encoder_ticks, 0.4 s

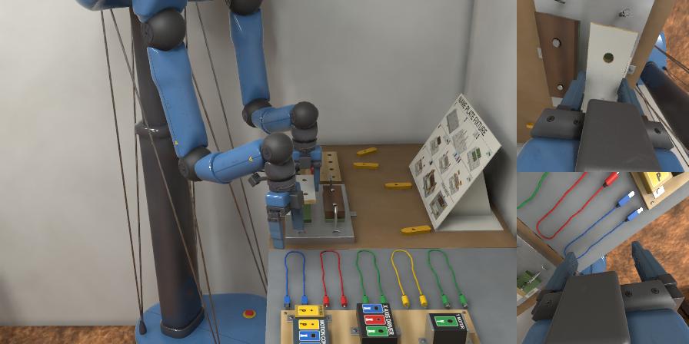R joints 16 8 112 0 -112 -14, 475 -329 139, 13 -4 -99, -4 -100 3, 94. L joints -37 6 108 0 -113 -28, 382 -13 101, 1 0 -100, -91 -42 -1, 55. Torso joints 773. Base. Camera 1046 -1546 964, -42 79 -44, 89 46 -3
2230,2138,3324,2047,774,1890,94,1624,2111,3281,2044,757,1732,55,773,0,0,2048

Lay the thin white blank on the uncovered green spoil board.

2230,2137,3325,2047,774,1890,94,1608,2088,3286,2044,774,1742,43,773,0,0,2048
